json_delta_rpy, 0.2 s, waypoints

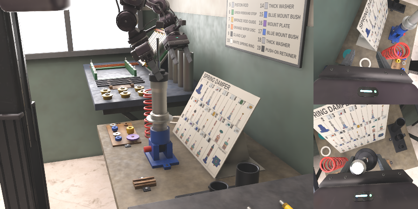R 431 -38 323, 47 2 -88, 4 -100 0, 68. L 545 315 300, 30 -51 -81, -86 -50 0, 66. Base. Camera 424 -1138 575, 0 95 -31, 100 -1 -3

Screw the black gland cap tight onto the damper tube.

{"right": {"position": {"x": -0.8, "y": -1.1, "z": -0.7}, "rotation": {"roll": 0.0, "pitch": 0.1, "yaw": -1.1}, "grip": 0.71}, "left": {"position": {"x": -0.4, "y": -0.6, "z": 0.7}}}
